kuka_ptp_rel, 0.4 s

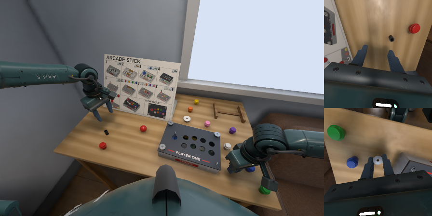R joints 91 71 -120 135 -111 70 -125, 290 -267 29, 0 0 -100, -22 98 0, 23. L joints 107 46 -124 91 -78 68 -81, 498 281 91, 0 0 -100, -87 50 0, 54. Torso joints 359. Base. Camera 112 2 511, 72 2 -69, 3 -100 0

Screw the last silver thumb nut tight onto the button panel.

R: PTP_REL {A1 5.89, A2 -8.03, A3 6.82, A4 2.60, A5 10.50, A6 6.21, A7 -10.16}
R: GRIP(11.4)
